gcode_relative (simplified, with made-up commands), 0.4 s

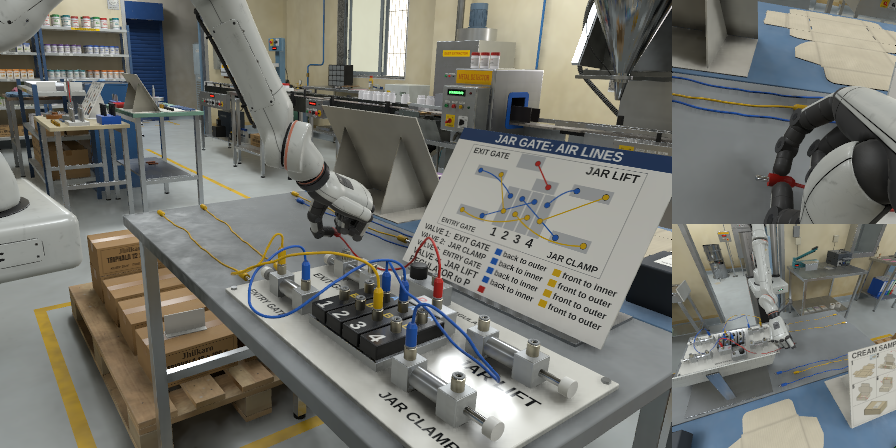R 711 -30 30, 17 39 -91, 93 -36 2, 0, tips 24 51 155, 33 78 156, 9 62 93, -14 58 84, -30 58 75. Base. Camera -2 -849 390, 63 72 -29, 76 -65 2

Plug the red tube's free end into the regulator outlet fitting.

G91 G1 X-11.9 Y-38.5 Z81.7 A-12.6 B2.2 C1.7 S0.3
M100 (thumb) 2.1 5.8 -2.8
M100 (index) 1.4 -5.1 -2.9
M100 (middle) 0.0 2.5 -3.2
M100 (ring) -0.5 2.2 -3.1
M100 (little) -0.4 1.1 -3.0
